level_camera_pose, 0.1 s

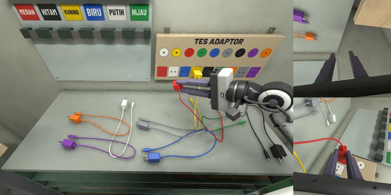R 133 300 388, -69 36 63, -30 -93 21, 23. L -469 286 213, -22 71 67, -95 0 -31, 40. Base. Head -16 43. Camera 500, 0 68 73, 100 0 0
R533575347431536563470407521023 L383571303478571567405500469040 B500500500 E500500

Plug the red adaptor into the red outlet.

R527581355424516563488401510000 E501500
